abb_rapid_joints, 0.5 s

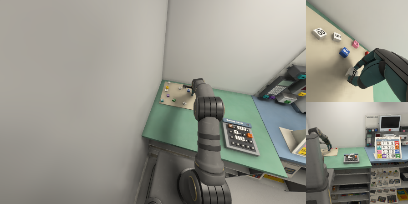R joints -15 47 -17 73 -6 27 30, 663 15 39, 0 0 -100, 95 -32 0, 6, tips 13 26 104, 14 54 105, 5 36 59. Torso joints 470. Base. Camera 15 179 638, 62 17 -77, 26 -97 0
MoveAbsJ [-14.9,47.5,-17.0,72.7,-6.2,27.2,30.5], vmax, fine, tool0;
g_MoveTo 6.4;
Set_thumb [12.7,26.3,103.9];
Set_index [13.9,54.2,104.9];
Set_middle [5.5,36.2,59.2];
Set_torso [470.2];
Set_base [0.0,0.0,0.0];

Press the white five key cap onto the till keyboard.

MoveAbsJ [-27.0,41.1,-34.0,80.1,-9.1,39.1,56.4], vmax, fine, tool0;
g_MoveTo 0.0;
Set_thumb [16.5,56.0,89.4];
Set_index [18.4,24.1,89.8];
Set_middle [5.5,36.3,55.7];
